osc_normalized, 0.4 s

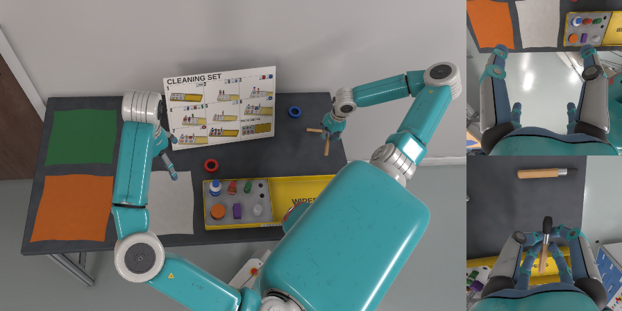R 264 -466 923, -1 1 -100, -99 17 1, 13, tips 0 -10 123, 19 0 123, 0 16 123, -14 0 123. L 491 174 1300, 0 0 -100, 0 -100 0, 126, tips 0 73 123, 73 0 123, 0 -73 123, -73 0 123. Base. Camera 87 436 2167, 27 -41 -87, -75 -66 8

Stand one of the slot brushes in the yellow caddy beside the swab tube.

[0.018, -0.010, -0.008, -0.022, -0.027, 0.028, 1.00, 0.000, 0.000, 0.000, 0.000, 0.000, 0.000, 0.000, 0.000, 0.000, 0.000, 0.000, 0.000, 0.000, 0.000, 0.000, 0.000, 0.000, 0.000, -1.00, 0.000, 0.000, 0.000, 0.000, 0.000, 0.000, 0.000, 0.000, 0.000, 0.000, 0.000, 0.000, 0.000, 0.000, 0.000]
